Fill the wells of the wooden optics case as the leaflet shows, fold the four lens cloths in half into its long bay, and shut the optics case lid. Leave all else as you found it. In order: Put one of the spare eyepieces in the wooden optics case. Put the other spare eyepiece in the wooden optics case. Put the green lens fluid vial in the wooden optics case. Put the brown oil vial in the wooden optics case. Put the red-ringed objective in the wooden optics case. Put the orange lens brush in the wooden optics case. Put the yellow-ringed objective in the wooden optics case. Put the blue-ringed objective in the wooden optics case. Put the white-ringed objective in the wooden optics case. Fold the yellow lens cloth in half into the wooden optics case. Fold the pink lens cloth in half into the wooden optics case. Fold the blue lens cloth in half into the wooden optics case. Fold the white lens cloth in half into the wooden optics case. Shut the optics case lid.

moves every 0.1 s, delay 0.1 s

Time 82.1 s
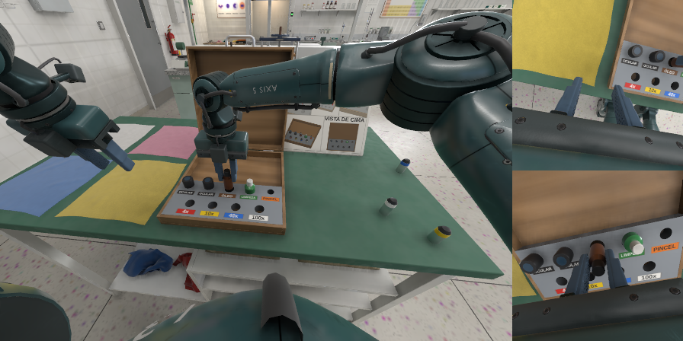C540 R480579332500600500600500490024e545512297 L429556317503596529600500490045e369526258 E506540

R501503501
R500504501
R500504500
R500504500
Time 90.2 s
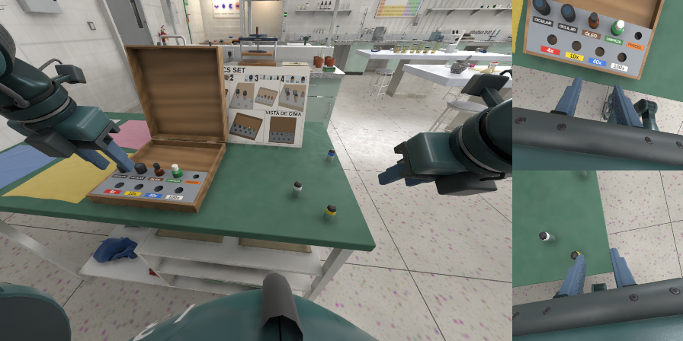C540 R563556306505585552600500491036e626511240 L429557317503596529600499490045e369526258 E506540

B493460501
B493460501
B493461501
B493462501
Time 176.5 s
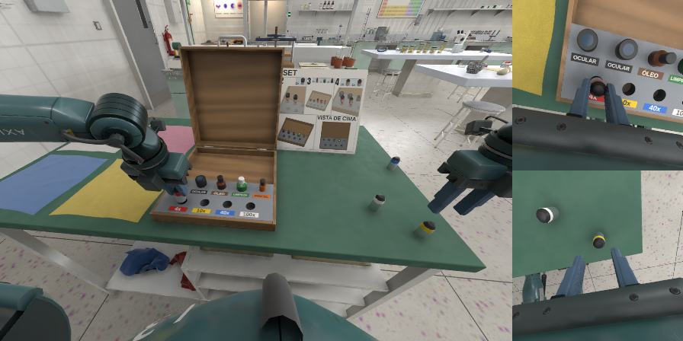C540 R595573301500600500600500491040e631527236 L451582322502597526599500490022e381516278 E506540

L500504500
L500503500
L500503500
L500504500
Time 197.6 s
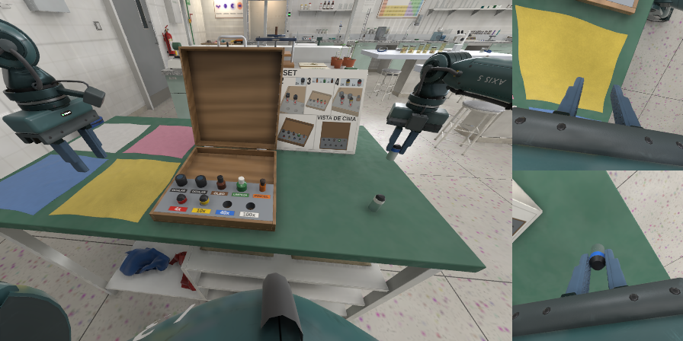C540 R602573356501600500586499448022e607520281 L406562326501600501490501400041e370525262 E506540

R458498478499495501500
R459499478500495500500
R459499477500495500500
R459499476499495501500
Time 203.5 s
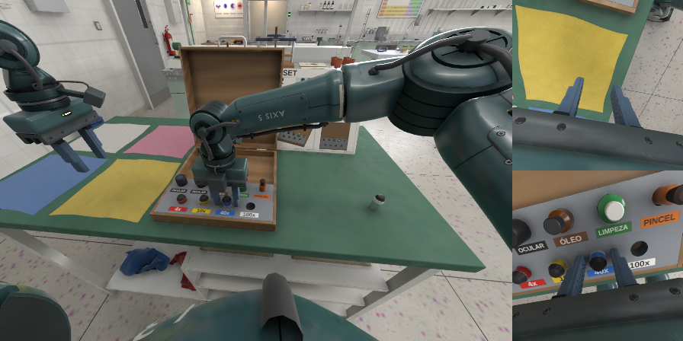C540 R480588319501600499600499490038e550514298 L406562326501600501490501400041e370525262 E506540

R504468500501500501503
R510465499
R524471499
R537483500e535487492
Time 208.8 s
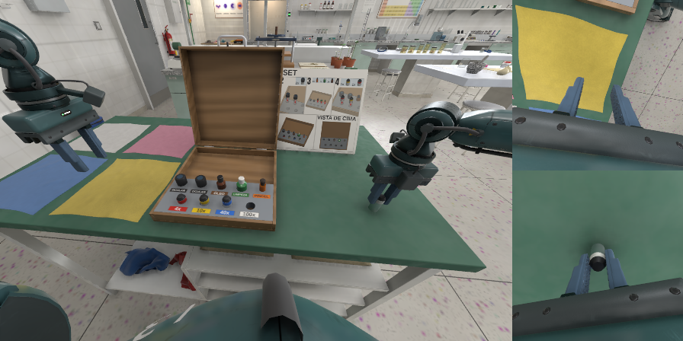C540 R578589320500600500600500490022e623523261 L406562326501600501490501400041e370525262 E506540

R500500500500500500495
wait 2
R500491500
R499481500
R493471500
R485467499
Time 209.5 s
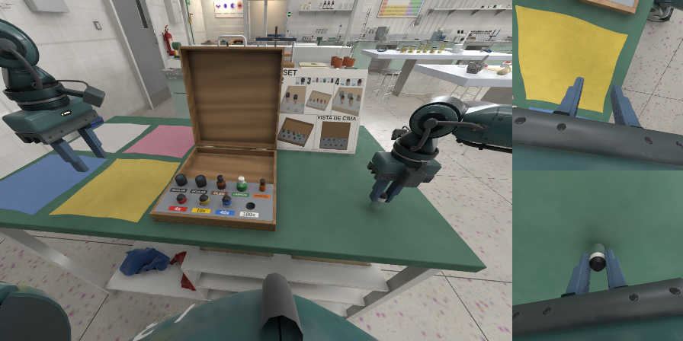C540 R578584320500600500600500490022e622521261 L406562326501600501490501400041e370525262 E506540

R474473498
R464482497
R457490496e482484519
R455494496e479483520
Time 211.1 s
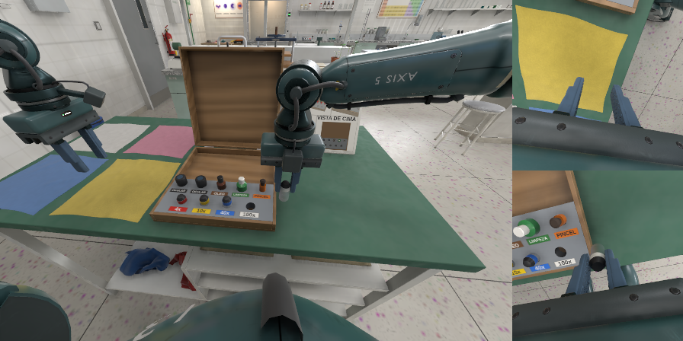C540 R511573316500600499600500490022e577506291 L406562326501600501490501400041e370525262 E506540

R463508501
R472511501
R483512501
R491512501
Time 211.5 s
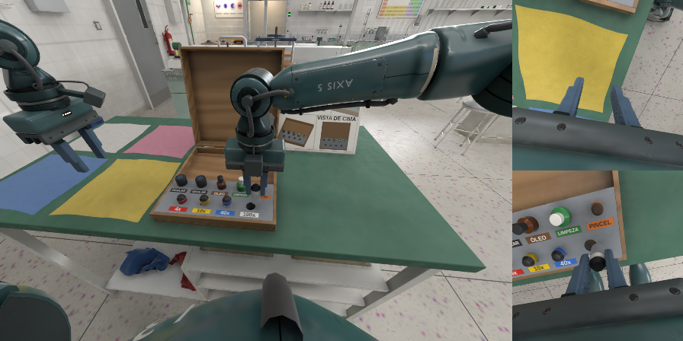C540 R497577317500600499600500490022e566508295 L406562326501600501490501400041e370525262 E506540

R497507501
hold
hold
R500500500
R500501500
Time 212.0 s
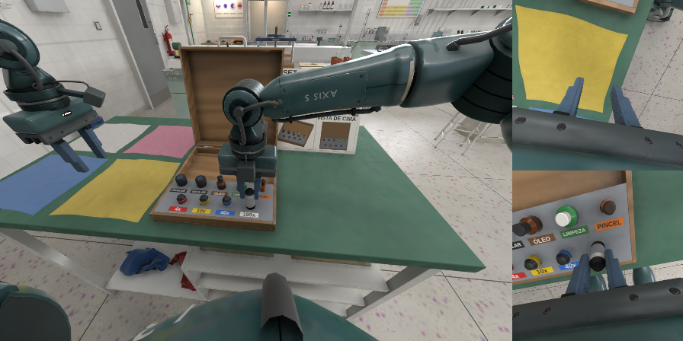C540 R495579317500600500600500490022e565509296 L406562326501600501490501400041e370525262 E506540

R501502501
R501503501e499498499
R500503500
R500503500
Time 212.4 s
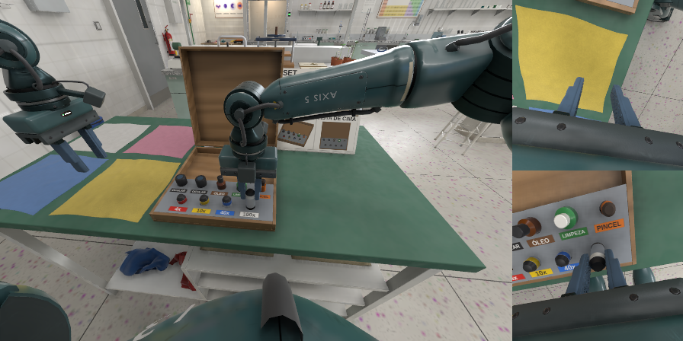C540 R495580317500600500600500490022e565509296 L406562326501600501490501400041e370525262 E506540

R500503500
R500504500
R500504500
R500504500
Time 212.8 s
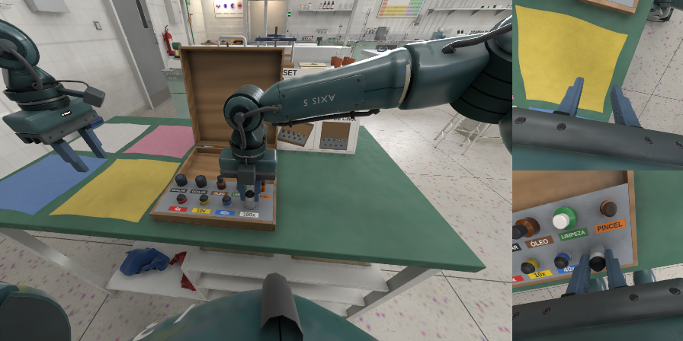C540 R495582317500600500600500490022e565510296 L406562326501600501490501400041e370525262 E506540

R500503500
R500504500
R500505500
R500506500
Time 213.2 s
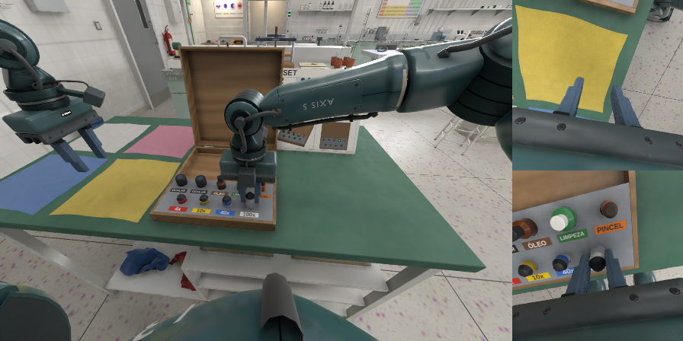C540 R495584317500600500600500490022e565511297 L406562326501600501490501400041e370525262 E506540

R500506500
R500505500
R500505500
R500505500
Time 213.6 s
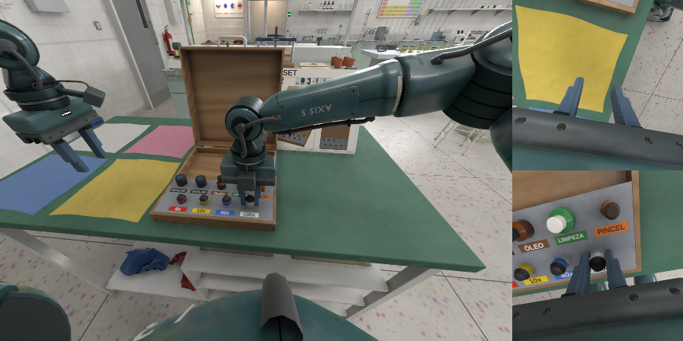C540 R495586317500600500600500490022e564512297 L406562326501600501490501400041e370525262 E506540

R500504500
hold
hold
R500501500500500500516
hold
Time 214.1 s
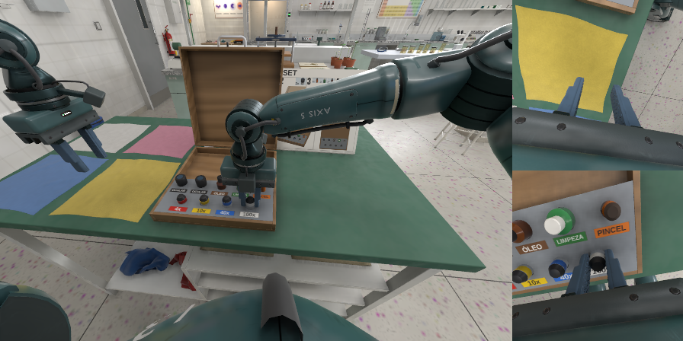C540 R495587317500600500600500490024e564512297 L406562326501600501490501400041e370525262 E506540

hold
hold
hold
hold
R500491500 L501500500
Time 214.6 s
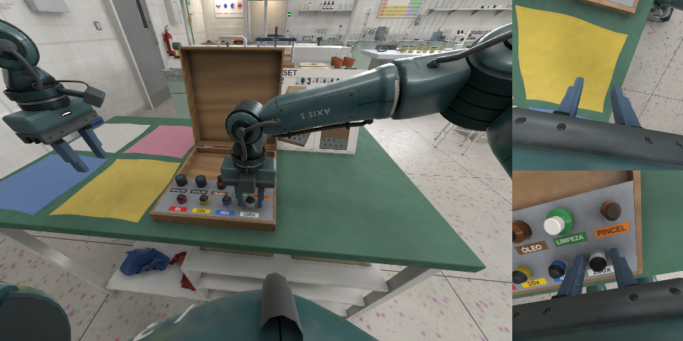C540 R495587317500600500600500490038e564512297 L406562326501600501490501400041e370525262 E506540

R500481500 L502500501
R500469500501502500503 L506500502499500501500
R500463501501504500500 L511500504
R500469503500509500500 L514500505
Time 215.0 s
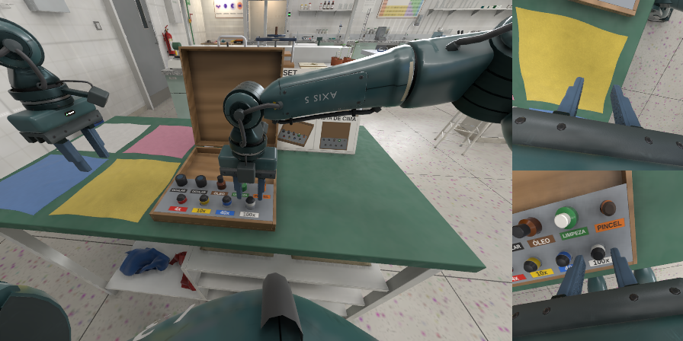C540 R495576317500600501599500488041e565507295 L409562327500600500490500400041e371523264 E506540

R499481505500513500500e497488494 L514501505
R499490505500516500500 L514502505
R499493505500517500500 L513501504
R499495505500516500500 L512501503
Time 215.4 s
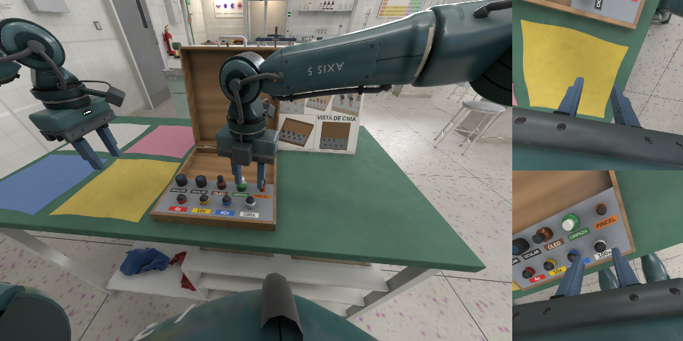C540 R495570319500600500594500467041e564504293 L414563329500600500490500400041e374520267 E506540

R499495505500516500500 L511501503
R499496505500516500500 L511501503
R499497505500516500500 L512501504e506491506
R499497505500516500500 L512501504
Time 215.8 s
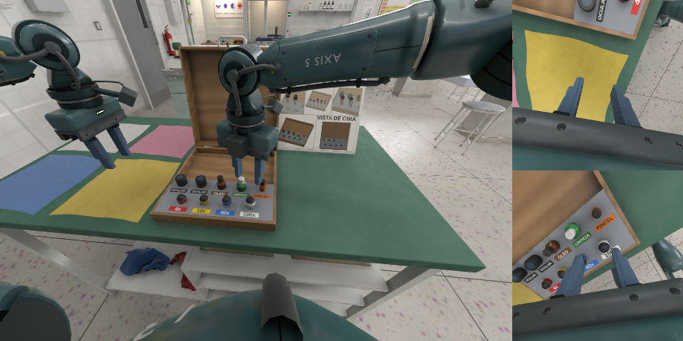C540 R495568321500600500584500446041e563502293 L419563330500600500490500400041e376518270 E506540

R499497505500516500500 L512501504
R499497506500516500500 L512501504
R499498505500517500500 L512501504
R500497505500517500500e496495497 L513501504
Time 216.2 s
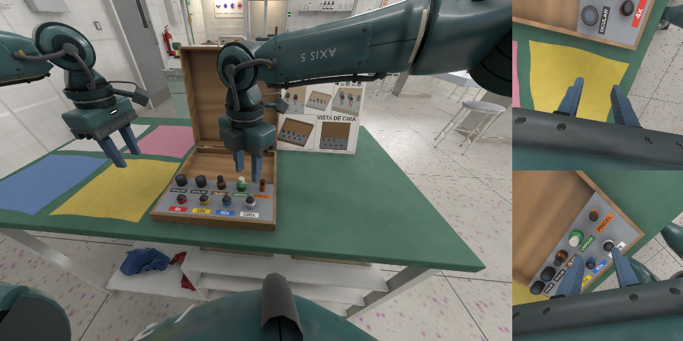C540 R494567324500600500569500427041e561501292 L424564332500600500490500400041e378515273 E506540

R500498505500516500500e495494496 L514501504
R499498506500516500500 L514501503
R499498506500516500500 L513501503
R500498506500516500500 L513501504
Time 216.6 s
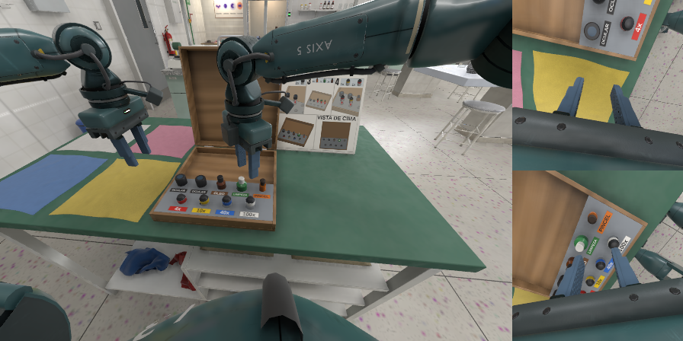C540 R494566326500600500550500413041e559499291 L430564333500600499490499400041e381513276 E506540

R500497506501516500500 L513500504
R499498506501516500500 L513500504
R499498505500516500500 L513501503
R500499506500516500500 L514501503
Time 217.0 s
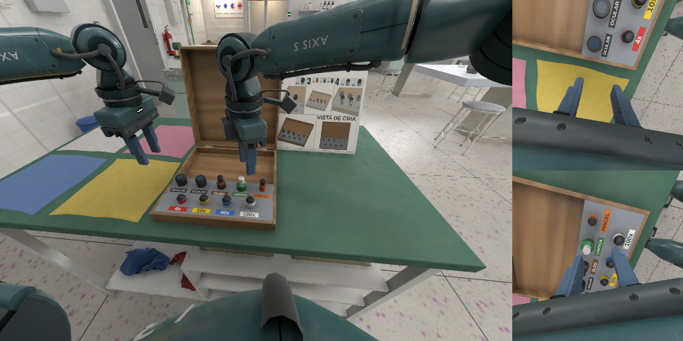C540 R494565328500600500528500404041e557499291 L436564335500600500490500400041e385511280 E506540

R500499506500516500500 L514501504
R500499506500516501500 L514501504
R500499506500516500500 L513501503
R500499505500515500500 L512500503
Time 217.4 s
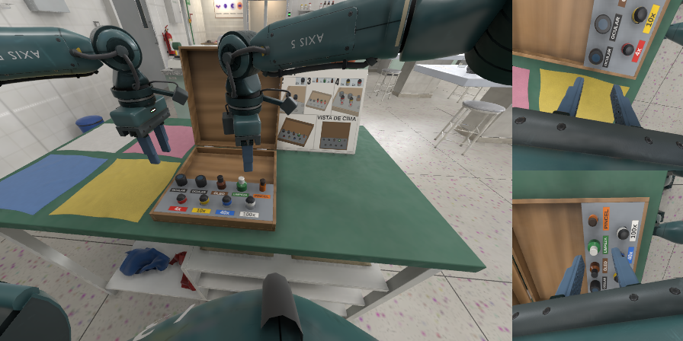C540 R494565331500600500505500400041e556498290 L442565336500600499490499400041e388509283 E506540

R499499504500512500500 L510500503
R499500503500509500500 L508500502
R500500502500506500500 L505500501e505495502
R500500501
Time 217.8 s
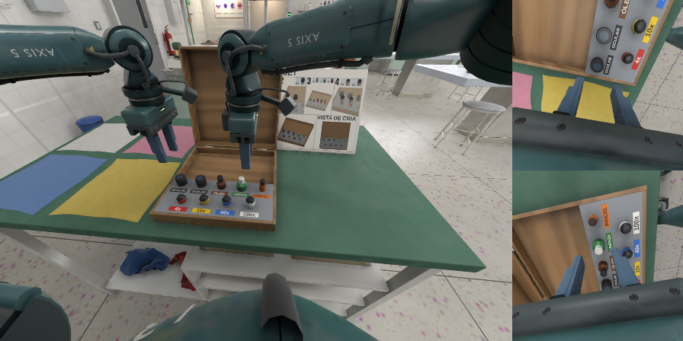C540 R493565332500600500491500400041e554498290 L445565337500600499490499400041e391508285 E506540

L501500500
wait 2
B500501500
B500504500
B501508500
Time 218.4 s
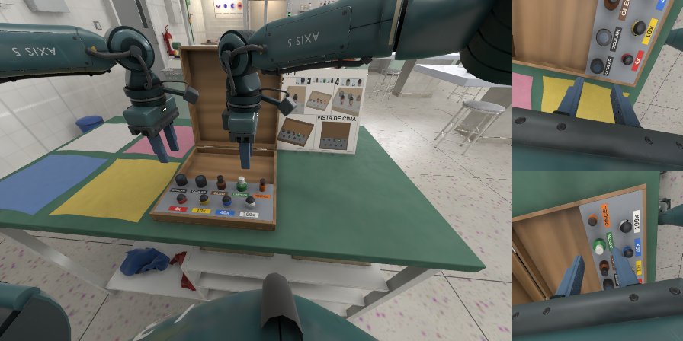C540 R493565332500600500490500400041e554498290 L445565337500600500490500400041e391508285 E506540

B501512500
B501517500
B502521500
B502525500
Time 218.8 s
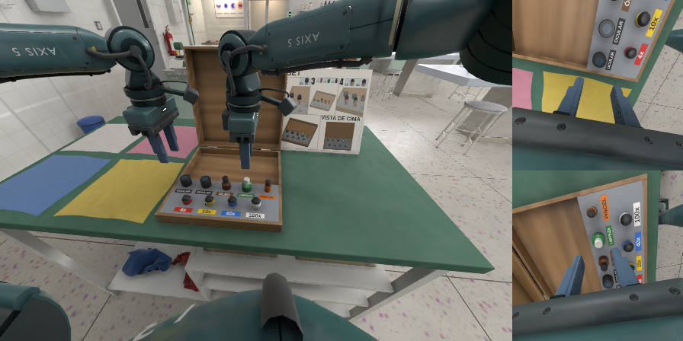C540 R493565332500600500490500400041e553498291 L445565337500600500490500400041e390508285 E506540

B502528500
B502531499
R500500500 B503534499
B503536500
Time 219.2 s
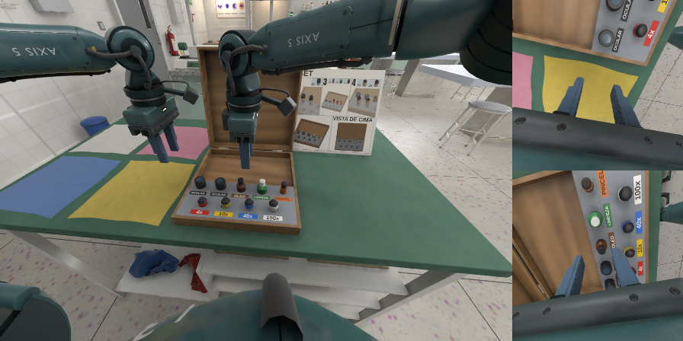C540 R494565332500600500490500400041e553498291 L445565337500600500490500400041e389508285 E506540

B503537500
B503538500
L500500500 B504539499
B504540499
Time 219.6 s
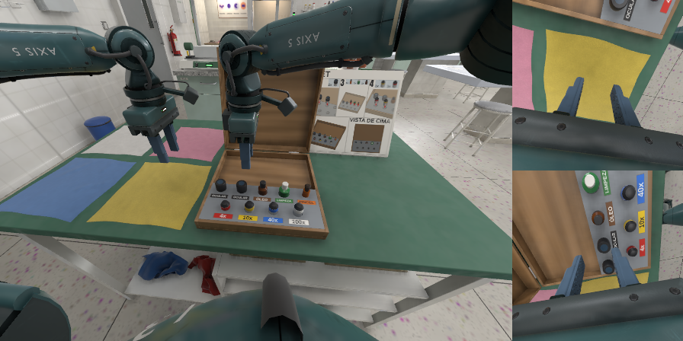C540 R494565332500600500490500400041e552498291 L445565337500600500490500400041e389508285 E506540

B503540500
B503539500
B503537500
B503535499
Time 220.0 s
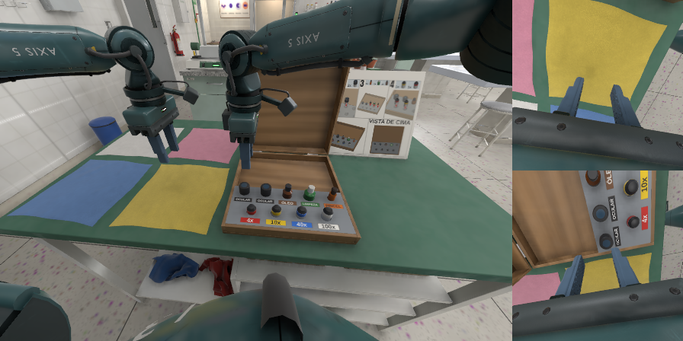C540 R494565332500600500490500400041e553498291 L445565337500600500490500400041e389508285 E506540

B502533500
B502530500
B502528500
B502524500
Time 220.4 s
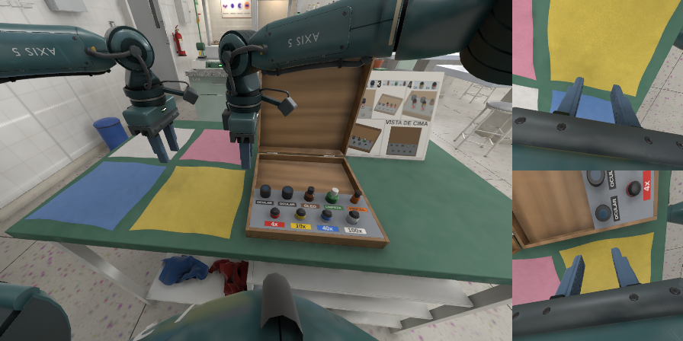C540 R494565332500600500490500400041e553498291 L445565337500600500490500400041e390508285 E506540

B502520500
B502516500
B501512499
B501508500
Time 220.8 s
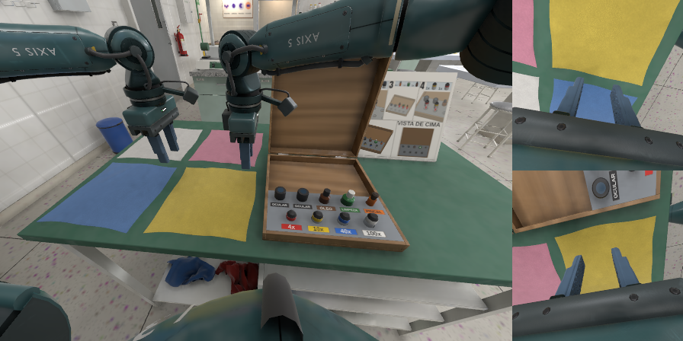C540 R494565332500600500490500400041e554498290 L445565337500600500490500400041e391508285 E506540

hold
hold
hold
hold
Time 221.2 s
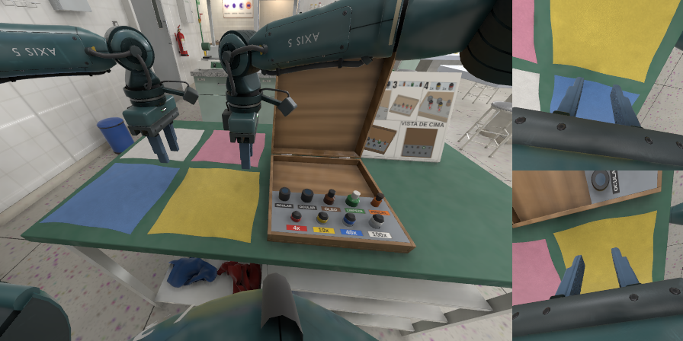C540 R494565332500600500490500400041e554498290 L445565337500600500490500400041e391508285 E506540

hold
R500506498 L500507498
R500513496 L499514497
R500522494 L498523495
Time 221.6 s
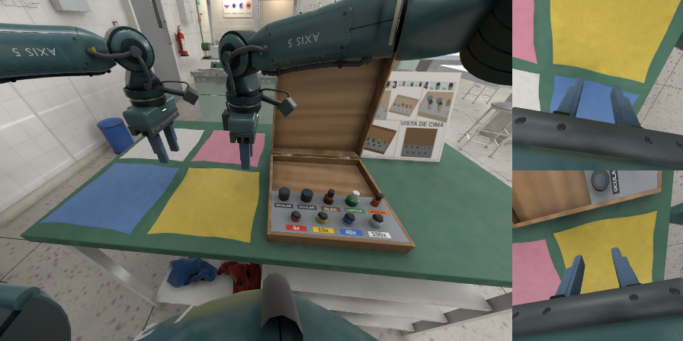C540 R494566332500600500490500400041e555499291 L445566337500600500490500401041e390509285 E506540

R500528493 L498529494500499500500
R500531494500499500500 L498533495
R500532495 L499533496
R500533497 L499534497e495517504
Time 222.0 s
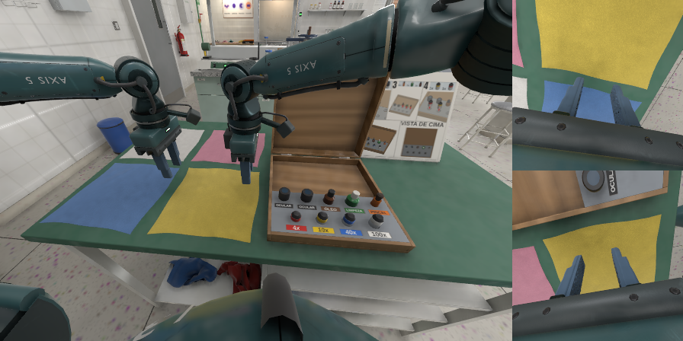C540 R494578329500600500491500400041e555503293 L444578335500600500491500400041e388513286 E506540

R500532498 L500532499e496519506
R500529499 L500529500e498514505
R500525499 L500524500
R500518500 L500518500
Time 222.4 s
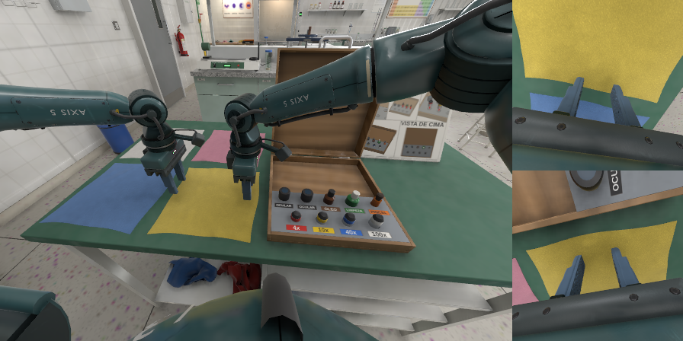C540 R494590329500600500491500400041e554507296 L444591334500600500491500400041e387519288 E506540

R500511500 L500512500
R500505500 L500506500
R500502500
hold
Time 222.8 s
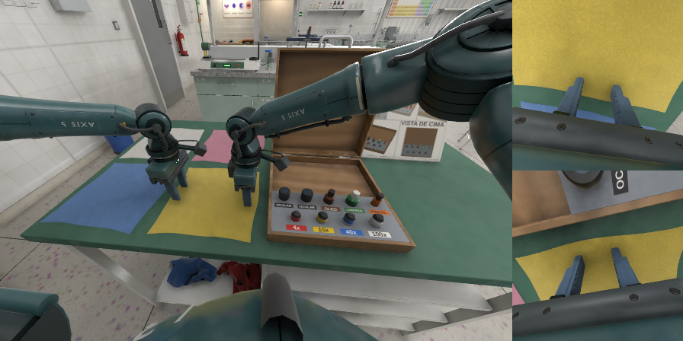C540 R494595329500600500491500400041e554509296 L444596334500600500491500400041e388520289 E506540

hold
hold
R500501500 L500501500
R500502500 L500502500
R500503500 L500504500
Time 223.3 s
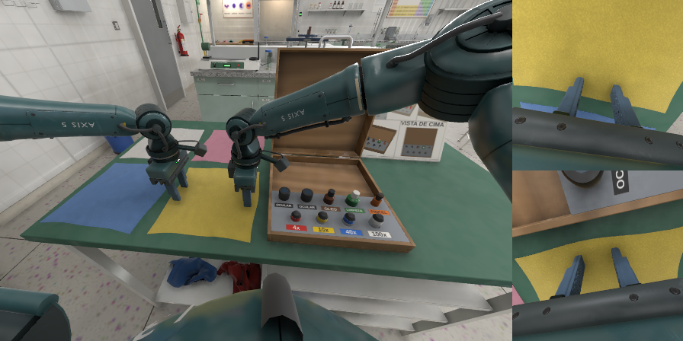C540 R494595329500600500491500400041e554509297 L444596334500600500491500400041e388520289 E506540

R500504500 L500504500
R500504500 L500504500
R500503500 L500503500
R500503500500500500497
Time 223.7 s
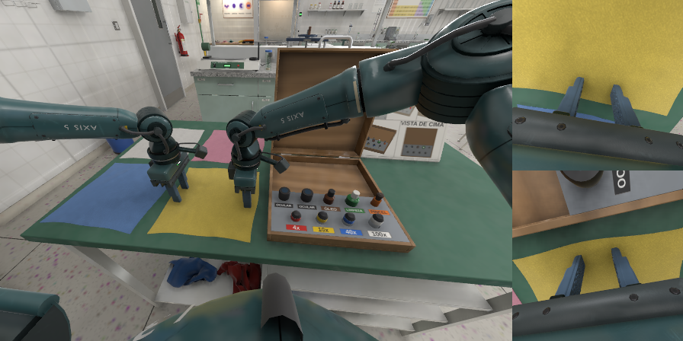C540 R494596329500600500491500400041e553510297 L444597334500600500491500400041e388521289 E506540

R500503500500500500508 L500502500500500500497
hold
hold
hold
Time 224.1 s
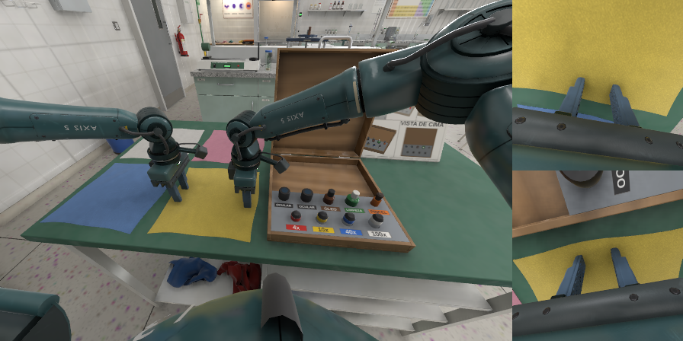C540 R494596329500600500491500400039e553510297 L444597334500600500491500400039e388521289 E506540

hold
R500503500500500500490 L499502500500500500490
R500503500500500500490 L499503500500500500490
R500503500500500500490 L500503501500500500490
R500503501500500500490 L500504501500500500490
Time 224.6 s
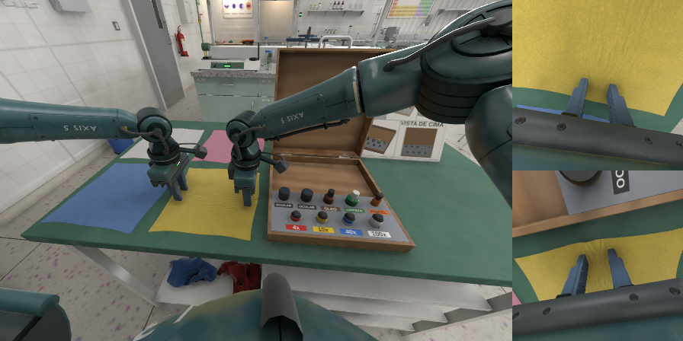C540 R493596329500600500491500400027e553510297 L444597334500600500491500400021e387521289 E506540

R501503501500500500490 L499503501500500500490
R501503501500500500490 L499503501500500500490
R501503500500500500491 L499503501500500500494
R500503500500500500494 L499504500500500500494
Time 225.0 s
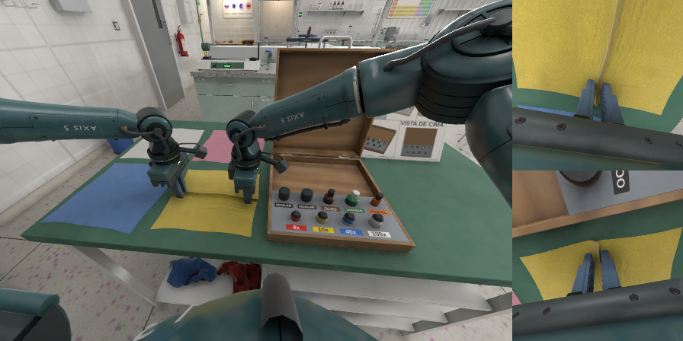C540 R493596329500600500491500400009e554510297 L444597334500600500491500400004e387521289 E506540

R500503501500500500495
L499503500
hold
L500504500
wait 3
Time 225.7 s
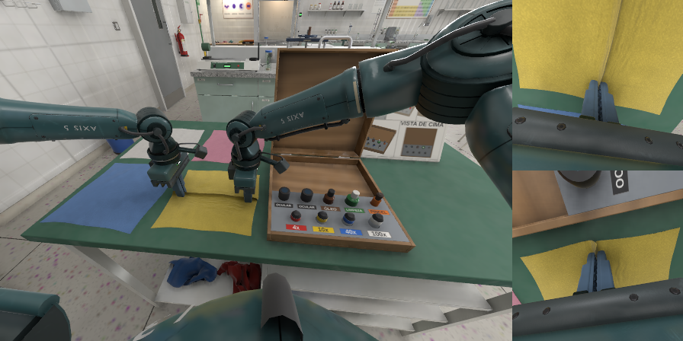C540 R493596329500600500491500400002e553510297 L444597334501600500491500400002e387521289 E506540

L499503500
hold
hold
L499504500
hold
hold
hold
hold
hold
hold
L499503500
hold
L499504500
hold
hold
hold
hold
hold
hold
hold
hold
L499503500
hold
L499504500
hold
hold
hold
hold
hold
hold
hold
hold
hold
hold
L499503500
hold
L499504500
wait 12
R501498501 L499498500
R501492501 L499491499499500501500
R500482501 L500482499
R500475501 L500475499
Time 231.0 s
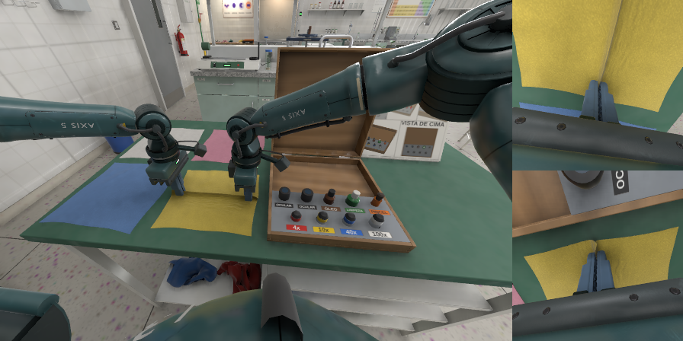C540 R494593329500600500491500400002e554508296 L444594334500600500491500400002e387520288 E506540

R500472502 L500473500
R500473501501500499500 L500473501
R500473501 L500473501501500500500
R500473501502500500500 L500473502502500500500
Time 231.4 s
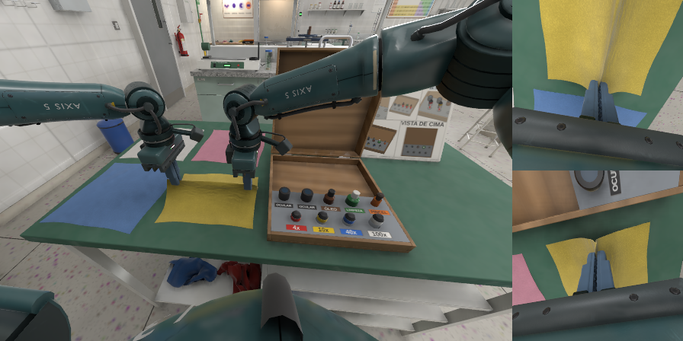C540 R494581329501600501491501400002e555503293 L444582334500600500491500400002e387517286 E506540

R500473503502500500500 L500473503502500500500e501488495
R501473503502500500500 L500474503502500500500
R501474505503500499500 L501474504503500500500
R502475507504500499500 L502475507504500500500
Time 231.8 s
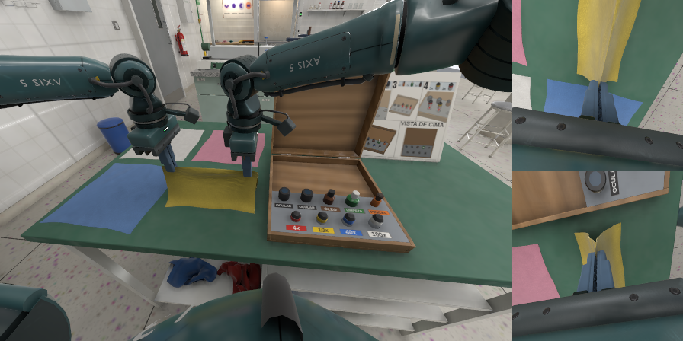C540 R494570330500600505491505401002e556499291 L444571335500600504491504400002e387513284 E506540

R504476510504500499500e500488491 L504475510505500500500
R505477513505500500500 L505477513505500500500
R506480514505500500500 L506480514505500500500
R506484513504500500500 L506484513504500500500
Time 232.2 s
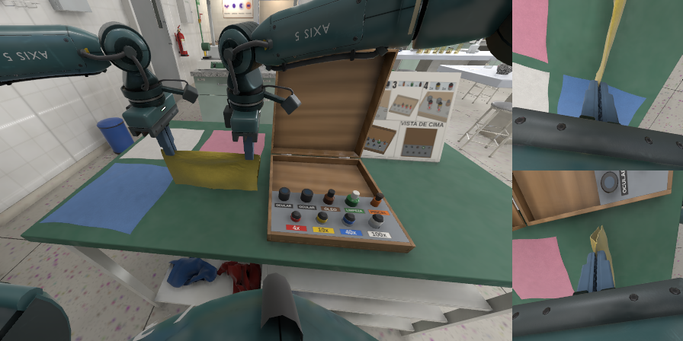C540 R496560335501599511491511401002e557495288 L446561340500599511491511401002e390509285 E506540

R504489510503500499500 L504489510503500500500
R502493507503500499500 L502493506503500499500
R501497503 L501497503
R501499501
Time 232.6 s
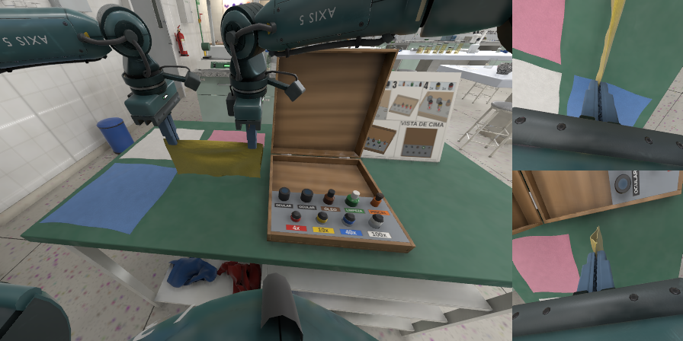C540 R497557338502599515491515402002e557494287 L448558343501599515491515401002e391508285 E506540

hold
hold
hold
hold
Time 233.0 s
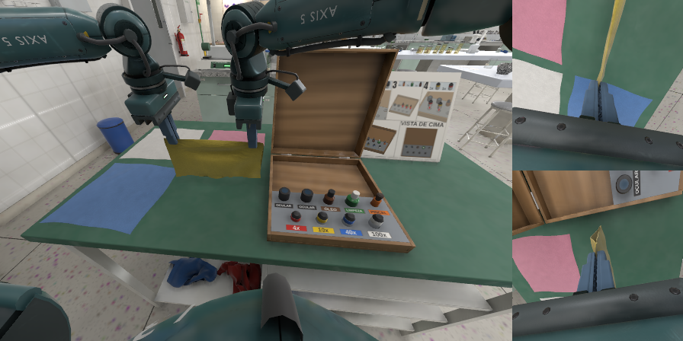C540 R497557338502599515491515402002e557494287 L448558343501599515491515402002e391508285 E506540

hold
hold
hold
hold
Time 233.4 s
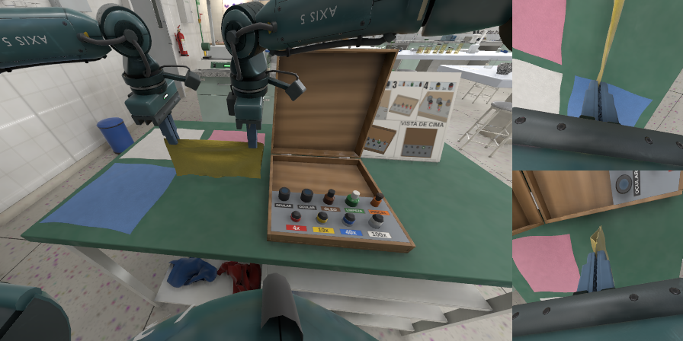C540 R497557338502599515491515402002e557494287 L448558343501599515491515401002e391508285 E506540

hold
hold
hold
hold
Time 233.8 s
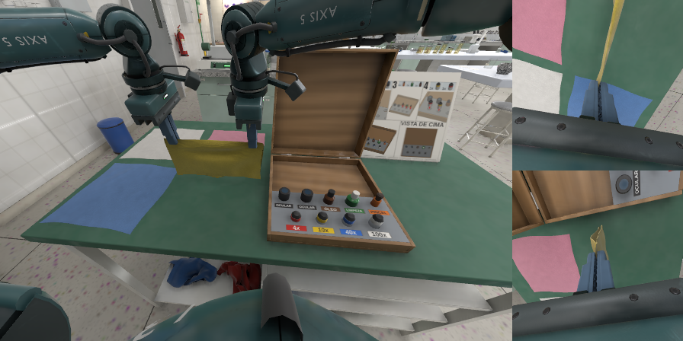C540 R497557338502599515491515402002e557494287 L448558343501599515491515401002e391508285 E506540

hold
hold
hold
hold
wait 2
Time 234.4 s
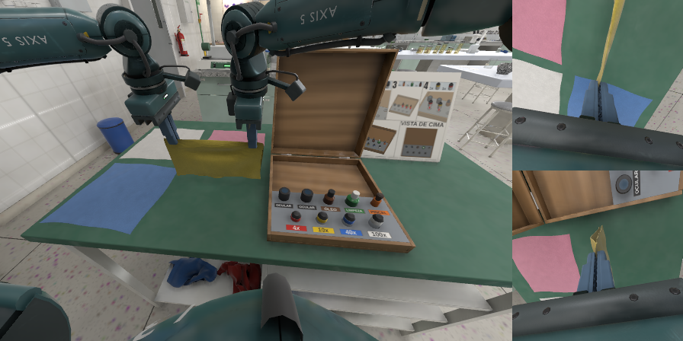C540 R497557338502599515491515402002e557494287 L448558343501599515491515401002e391508285 E506540

R506499502 L506499502
R514498504 L514498504
R523497506501500500500 L523497506501500500500
R529496507502500500500 L529496508502499500500
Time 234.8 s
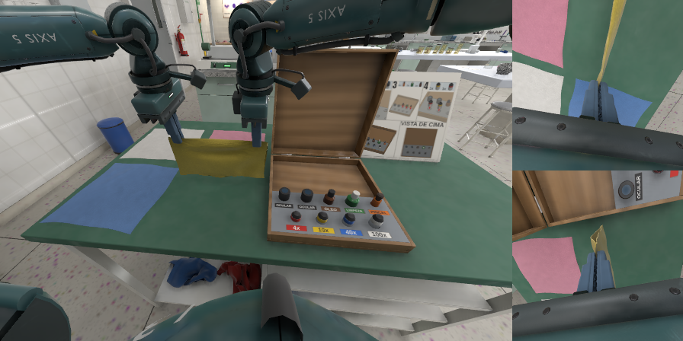C540 R502556340502599515491516402002e561494287 L453557345501599515491515402002e395507288 E506540

R532496508 L531496509502499500500
R533497508502500500500 L532497509502500500500e526489513
R532498508 L532498508502500500500
R532497508502500500500 L532497508502500500500
